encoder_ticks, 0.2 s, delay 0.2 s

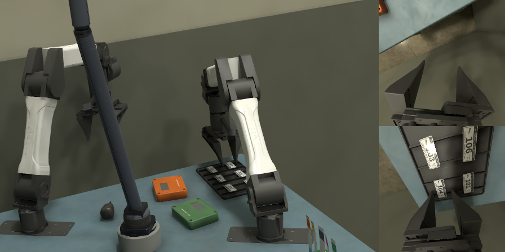R joints 23 44 67 71 91 -8, 434 -147 874, -2 -2 -100, -51 86 -1, 40. L joints 11 26 73 82 88 9, 388 221 970, -3 -2 -100, 4 100 -3, 75. Camera -1234 -446 1619, 91 22 -35, 20 -97 -9
2313,2546,2806,2856,3079,1961,40,2179,2341,2884,2983,3052,2152,75

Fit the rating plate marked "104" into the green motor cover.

2313,2549,2807,2855,3080,1961,18,2179,2341,2884,2983,3052,2152,75
